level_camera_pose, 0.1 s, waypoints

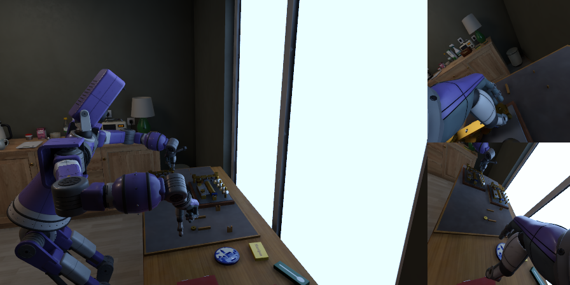R -98 542 844, 0 100 0, 30 0 95, 47, tips 15 4 124, 15 89 126, 7 43 74, -10 40 66. L -282 651 1717, 3 100 4, 40 3 -91, 29, tips 15 -25 125, 24 -69 126, 6 -69 125, -10 -40 66. Base. Camera 748, 0 27 96, 100 0 0
R475636461500600500530500595047t500500500i500500500m500500500r500500500 L430663679503600504540503409029t500500500i500500500m500500500r500500500 B500500500

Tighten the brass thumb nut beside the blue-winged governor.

R475636461500600500530500595046t500501500r500500499 L429663679503600504573501432018t500495500i500504500m500503500r500500499
